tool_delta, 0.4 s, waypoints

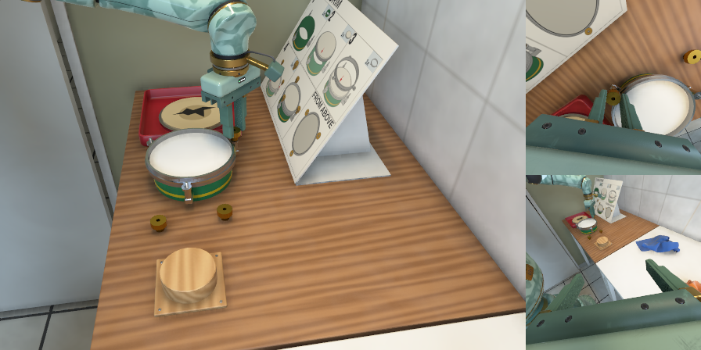R -210 228 -40, 36 47 81, 93 -11 -35, 110. L -54 424 689, 1 100 1, -62 1 -79, 24. Base. Camera 504, 0 62 79, 100 0 0

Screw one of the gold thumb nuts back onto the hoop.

R500500500 L500499500500499599491 B500500500
